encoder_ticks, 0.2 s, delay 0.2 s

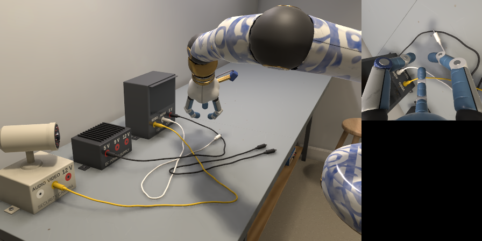R joints -47 75 -78 100 -118 -46 29, 589 -133 101, 19 -52 -83, -27 79 -55, 28, tips 0 -22 146, 19 11 146, -19 11 147. Torso joints 539. Base. Camera 187 771 455, 44 -82 -36, -88 -47 1
1513,2904,1156,3183,700,1529,2376,28,0,-22,146,19,11,146,-19,11,147,539,0,0,2048

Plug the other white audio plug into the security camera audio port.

1544,3015,1127,3088,655,1379,2682,28,0,-22,146,19,11,146,-19,11,146,539,0,0,2048
